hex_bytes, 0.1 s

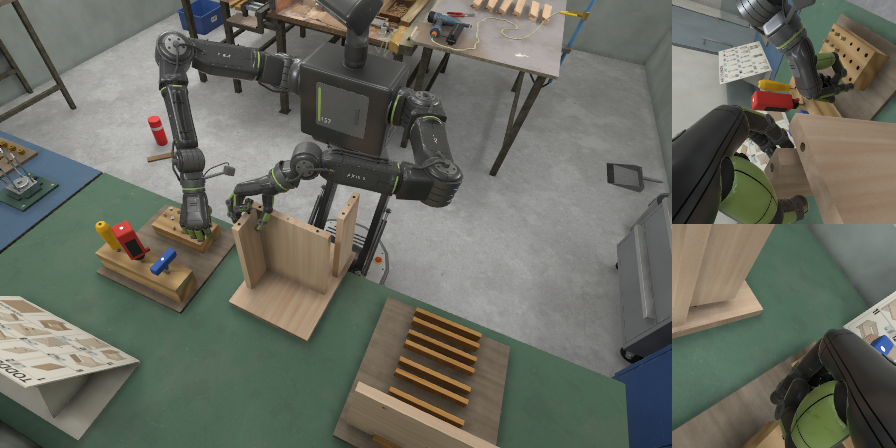R -321 880 666, 4 100 0, 10 -1 -99, 0, tips 21 44 80, 17 47 124, 6 44 75, -10 40 66, -22 39 60. L -173 697 574, -26 85 -46, 90 4 -43, 42, tips 15 -18 124, 24 -76 125, 6 -75 125, -11 -42 59, -23 -41 53. Base. Camera 1778, 4 77 64, 100 -6 0

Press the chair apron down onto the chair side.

800800800800800800FFF8008008008008008008008008008008008008008008007F47FD7A68008008008F380080080080080080080080D8018008008007FF804811800800800
